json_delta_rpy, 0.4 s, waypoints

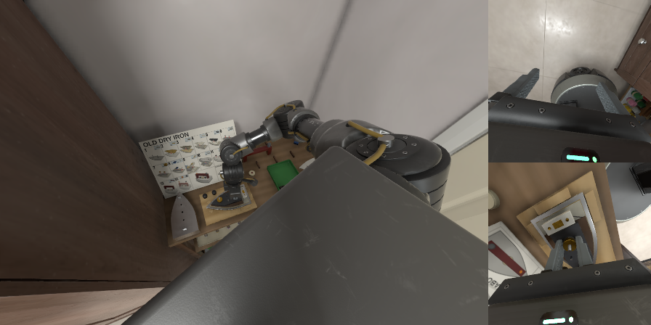R 396 -234 859, 0 0 -100, -84 54 0, 24. L -57 452 570, 0 0 -100, 93 -36 0, 110. Base. Head -40 55. Camera 106 -47 1609, 44 -37 -82, -64 -77 0

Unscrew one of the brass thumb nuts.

{"right": {"position": {"x": -0.5, "y": 0.5, "z": 0.9}, "rotation": {"roll": 0.0, "pitch": 0.0, "yaw": 57.1}, "grip": 0.16}, "left": {"position": {"x": 0.2, "y": -0.2, "z": -0.2}, "rotation": {"roll": -0.1, "pitch": 0.0, "yaw": 0.0}}, "base": {"forward": 0.1, "left": 0.0, "turn_left": 0.0}}
